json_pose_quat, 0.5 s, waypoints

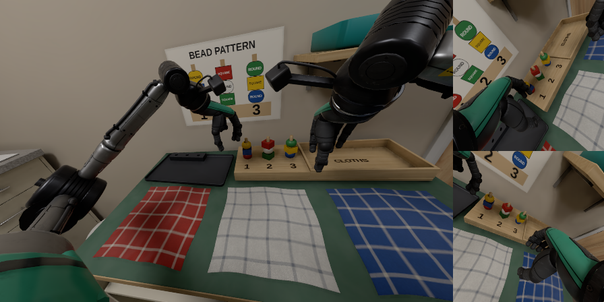R 521 44 183, 1 5 -100, 99 16 1, 52, tips 15 13 124, 21 80 125, 4 80 125, -12 81 122, -27 83 109. L 538 275 177, 0 -5 -100, -98 18 -1, 52, tips 15 -13 124, 24 -80 125, 6 -80 125, -10 -41 66, -21 -39 60. Base. Head 32 17. Camera 200 49 380, 71 50 -50, 50 -85 -14
{"right": {"position": [0.521, 0.044, 0.183], "rotation": [0.015, -0.649, -0.760, -0.022], "gripper": 0.052, "thumb": [0.015, 0.013, 0.124], "index": [0.021, 0.080, 0.125], "middle": [0.004, 0.080, 0.125], "ring": [-0.012, 0.081, 0.122], "little": [-0.027, 0.083, 0.109]}, "left": {"position": [0.538, 0.275, 0.177], "rotation": [0.016, 0.640, -0.768, 0.019], "gripper": 0.052, "thumb": [0.015, -0.013, 0.124], "index": [0.024, -0.080, 0.125], "middle": [0.006, -0.080, 0.125], "ring": [-0.010, -0.041, 0.066], "little": [-0.021, -0.039, 0.060]}, "base": [0.000, 0.000, 0.000], "head": [0.551, 0.299]}

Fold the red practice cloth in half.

{"right": {"position": [0.522, 0.055, 0.179], "rotation": [0.015, -0.661, -0.750, -0.022]}, "left": {"position": [0.527, 0.283, 0.177], "rotation": [0.020, 0.650, -0.760, 0.018]}}
